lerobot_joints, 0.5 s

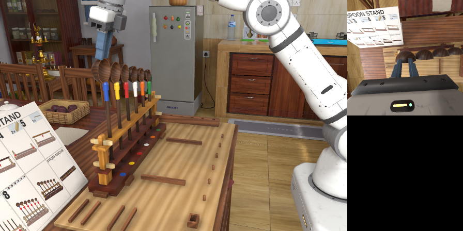R joints -4 34 45 -3 86 9, 729 37 412, 28 -2 -96, -9 -100 0, 18. Torso joints 433. Base. Camera 393 785 542, 17 -92 -36, -98 -18 -1
{"j1.pos": -4.0, "j2.pos": 33.7, "j3.pos": 44.7, "j4.pos": -2.5, "j5.pos": 85.8, "j6.pos": 8.9, "grip.pos": 16, "t1.pos": 433.2, "forward.pos": 0.0, "left.pos": 0.0, "turn_left.pos": 0.0}

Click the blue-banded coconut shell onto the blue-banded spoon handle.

{"j1.pos": -4.2, "j2.pos": 34.4, "j3.pos": 48.1, "j4.pos": -2.4, "j5.pos": 83.2, "j6.pos": 9.2, "grip.pos": 16, "t1.pos": 432.4, "forward.pos": 0.2, "left.pos": 0.0, "turn_left.pos": 0.0}
